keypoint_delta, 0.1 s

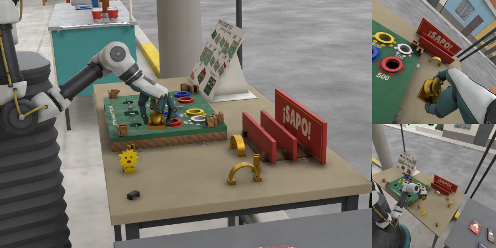R -104 492 1542, 0 100 -1, 100 0 -3, 46, tips 15 16 124, 24 78 125, 7 78 125, -10 43 56, -22 42 51. Base. Camera 600, -1 31 95, 100 4 0

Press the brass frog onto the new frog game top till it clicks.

R506500532515501493484501512t502526494i499487498m499486497r500500500l500500500 B500500500
